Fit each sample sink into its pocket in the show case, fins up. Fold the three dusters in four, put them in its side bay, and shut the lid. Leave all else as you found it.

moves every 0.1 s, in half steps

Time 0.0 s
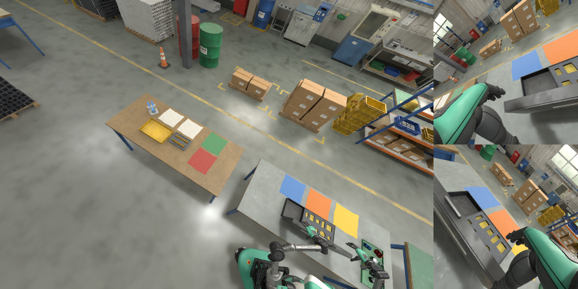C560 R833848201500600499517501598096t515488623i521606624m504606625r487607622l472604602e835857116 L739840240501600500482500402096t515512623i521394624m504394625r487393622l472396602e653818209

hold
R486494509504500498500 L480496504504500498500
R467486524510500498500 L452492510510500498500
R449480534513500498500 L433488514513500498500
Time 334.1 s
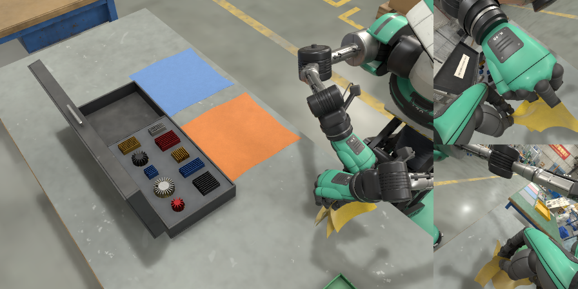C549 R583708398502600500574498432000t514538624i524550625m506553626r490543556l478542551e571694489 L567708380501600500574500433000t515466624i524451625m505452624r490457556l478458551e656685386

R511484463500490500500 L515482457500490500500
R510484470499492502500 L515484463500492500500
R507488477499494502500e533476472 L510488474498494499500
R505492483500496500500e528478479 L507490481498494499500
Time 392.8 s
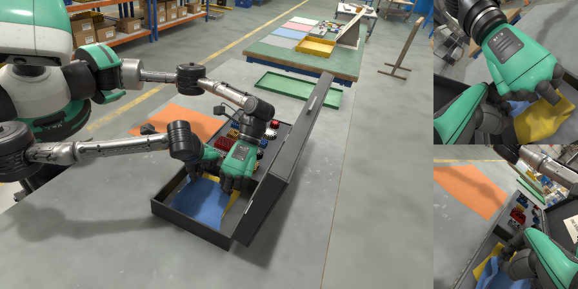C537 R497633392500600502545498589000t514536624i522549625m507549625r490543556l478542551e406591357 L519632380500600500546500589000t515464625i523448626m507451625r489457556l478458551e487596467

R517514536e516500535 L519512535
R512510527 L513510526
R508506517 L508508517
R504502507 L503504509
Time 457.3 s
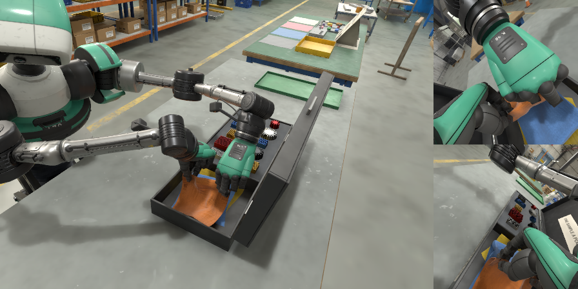C537 R494627386499600501546500589000t514534625i525547624m506550626r490543556l478542551e404589355 L516626374500600500546500589000t514463624i524450626m506451625r490457556l478458551e486598461

R521516543 L523516545
R520516539 L520518539
R514520533500500500500 L516518535
R512514524 L512514524
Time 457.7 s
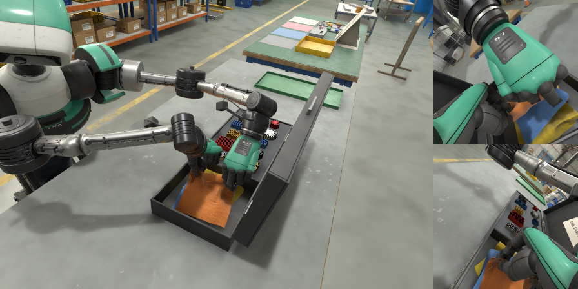C537 R498631394499600501546500589000t514534625i525547625m506550626r490543556l478542551e408591362 L520630382500600500546501589000t514463624i524450626m506451625r490457556l478458551e487600468

R509510516 L508510517
hold
R500500503
hold
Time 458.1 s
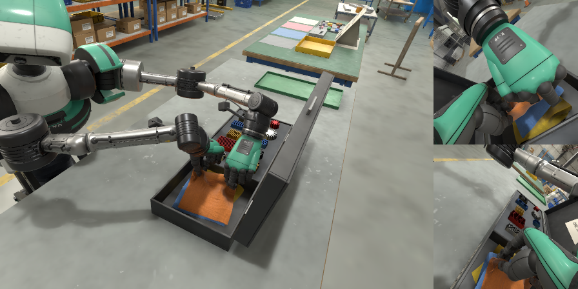C537 R499632397499600501546500589000t514534625i525547625m506550626r490543556l478542551e409591365 L521631384500600500546500589000t514463624i524450626m506451625r490457556l478458551e487600469

L500500500
R500500500
R500506503t504527489i496493496m499489493r500499502l500499501 L501506504t504475489i497510495m499509494r500501502l500501501
R501512507t502509496i500506500m500504497r500498506l501499503 L501512507t502494497i500494500m500495498r500503506l501503503
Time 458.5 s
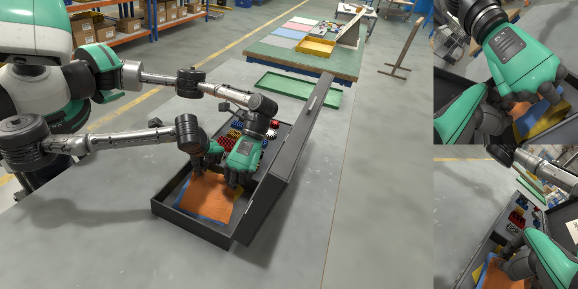C537 R500633397500600501546500589000t514535624i524548625m509551626r490542557l478541552e409592365 L521632385500600500546500589000t514462624i524449626m505450625r490458557l478459552e487601469

R503516509t501495500i500517502m500515500l501498507 L503516509501500499500t501507500i500491499m501485500r500502508l501502507
R504514510t500492500i500515501m498515499r500499507l500499504 L505514509t500511501i500487500m502485501r500501507l501501506
R503508506t500490501i499513499m498511500r500499505 Lt500512501i500488500m501488501
Rt500496500i499505499m499503500r500499503l500500502 Lt500505500i500494500m500496500l500500502
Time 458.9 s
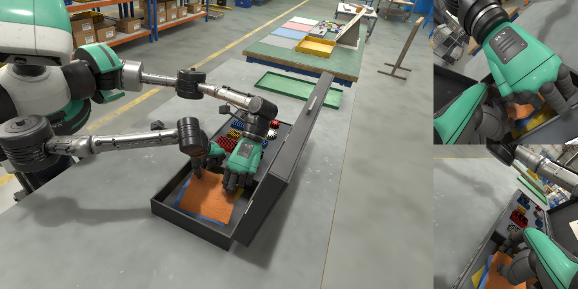C537 R500636398499600501546500589022t515528624i524566625m506566625r490540565l478540557e410593366 L522635386500600500546500589023t515472624i524434625m506433625r490459565l479461558e487602471

Ri500501500 Lt500501500i500499500m500501500r500500501
Lm500501500
Rl501500501 Lm500501500
L499500501
Rl500500501
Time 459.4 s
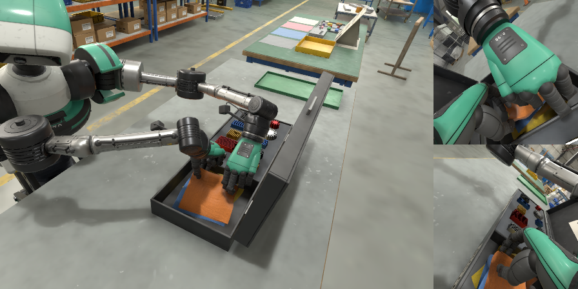C537 R500636398499600501546500589022t515528624i524566626m506566625r490540566l479539559e410593366 L522635386500600500546499589023t515472624i524435625m506435625r490459566l478461559e487602471

hold
hold
R499482501 L500486500
R499460501 L500470500
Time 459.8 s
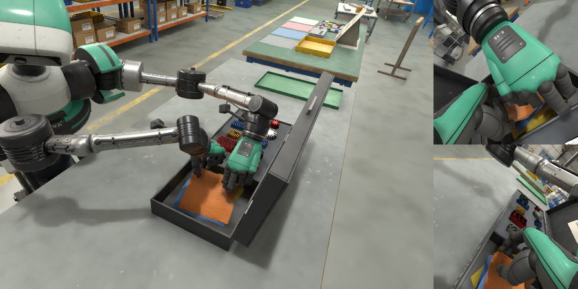C537 R500633398499600501546500589022t515528624i524566626m506566625r490540566l478539559e410593366 L522633386500600500546500589023t515472624i524435625m506435625r490459566l478461559e487601471

R497438500 L500452503
R492428497499502499500 L498444504
R481436482499508499500e480464461 L500442508499498501500
R469452464500514500500e461470429 L501446510499494501500
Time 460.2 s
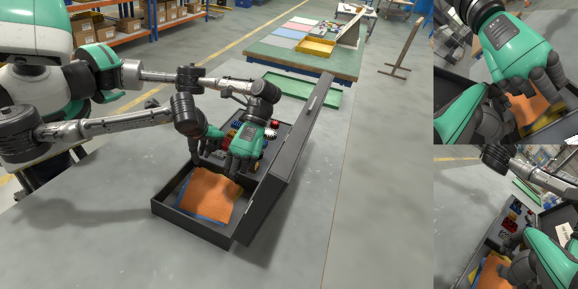C537 R498620396500600500549500587022t515528624i524566626m506566625r490540566l478539559e408586364 L522622388500600500545500589023t515472624i524435625m506435625r490459566l478461559e487597470

R457468448501520501500e451478412 L502454517500488500500
R448476439500522500500e438480407 L503462524500484500500
R446480436500522500500e435484416 L503468530500480500500
R446478439500522500500e433482428 L502472531500478500500
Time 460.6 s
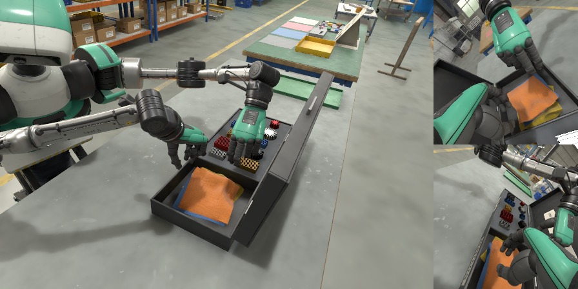C537 R487615383500600500563500578022t515528624i524566626m506566625r490540566l478539559e396581345 L523614393500600500533500594023t515472624i524435625m506435625r490459566l478461559e487595475

R450480440501524501500e434480441 L498478527500478500500
R454482445501526501500 L494480522500478500500
R461486452500526500500 L488486517500476500500
R466488458500528500500 L484490512500476500500
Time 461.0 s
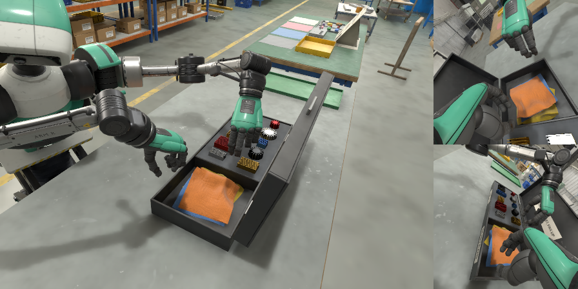C537 R477611371501600500577499564022t515528624i524566626m506566625r490540566l478539559e382578334 L521610397500600500516500599023t515472624i524435625m506435625r490459566l478461559e487594484

R470490462501530501500 L483492511500478500500
R473490465501530501500 L480492511500478500500e495492532
R474490464500530500500 L480492511500478500500
R473490465499532501500e454474489 L481492512500478500500
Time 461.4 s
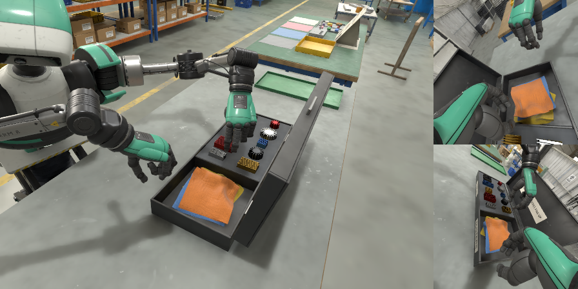C537 R472610363500600501589499545022t515528624i524566626m506566625r490540566l478539559e372575329 L517609399500600500499500600023t515472624i524435625m506435625r490459566l478461559e485593491

R473490465500532500500 L483492511500478500500
R473490465500530500500 L483492511500478500500
R474492464500530500500 L480494511500478500500
R474492464499530501500 L481494509500478500500
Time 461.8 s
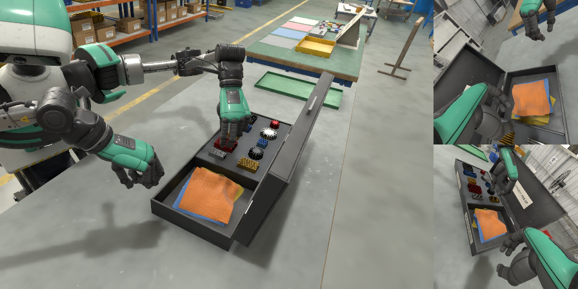C537 R466608356501600501597499523022t515528624i524566626m506566625r490540566l478539559e363571327 L513607402500600500482500598023t515472624i524435625m506435625r490459566l478461559e484593497

R476492468499528501500 L483494508500480500500
R478492474500524500500 L486492508500482500500
R484494480500518500500 L490494507500486500500
R489496485500512500500 L491496505501492501500
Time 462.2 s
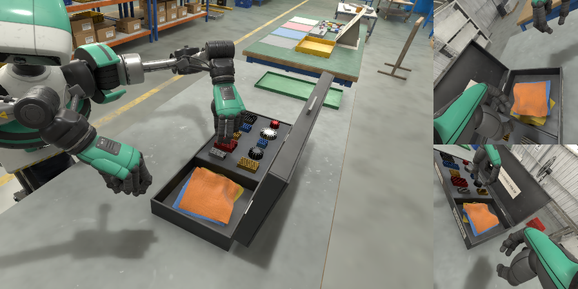C537 R462607350500600500600500506022t515528624i524566626m506566625r490540566l478539559e356569326 L510606403500600500471500596023t515472624i524435625m506435625r490459566l478461559e483593500

R495498494 L496498504501496501500
R497498497500502500500
L500500500
hold
hold
